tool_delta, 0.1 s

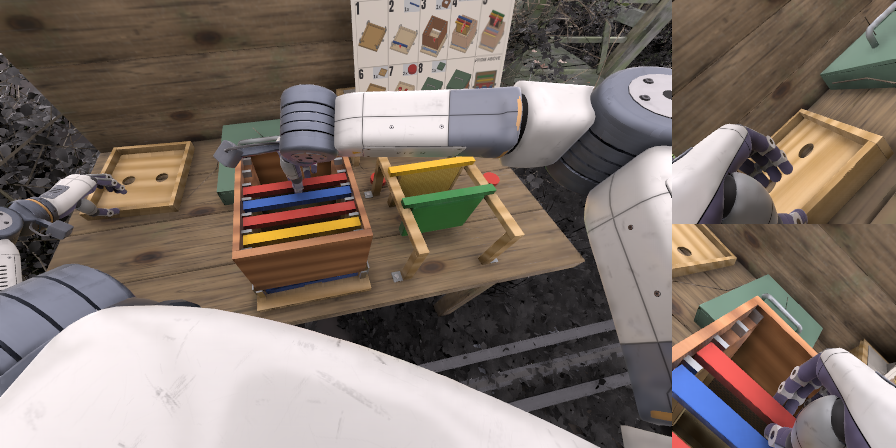R -81 382 350, 0 100 -1, -35 0 94, 16, tips 15 30 125, 21 62 126, 4 60 125, -13 57 122, -27 57 109. L -560 505 402, 7 90 42, -15 43 -89, 37, tips 15 -21 125, 21 -72 125, 4 -73 125, -12 -73 122, -28 -75 110. Base. Head 19 57. Camera 572, 0 84 55, 100 0 0

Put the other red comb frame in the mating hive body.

R499502499500500500504t500497500i500503500m500503500r500503500l500504500 L500500500t500500499i500500500m500501500r500500500l500500500 B500500500
